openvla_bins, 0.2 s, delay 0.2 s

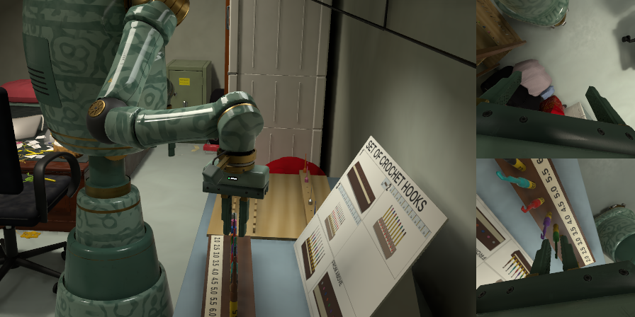R -6 128 988, -3 95 32, -97 -10 23, 18. L -260 -35 1842, -2 95 31, -62 -26 74, 110. Base. Camera 566, 2 -95 -31

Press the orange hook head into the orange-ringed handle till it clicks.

130 123 135 128 128 128 41 128 128 128 128 128 128 255 128 128 128
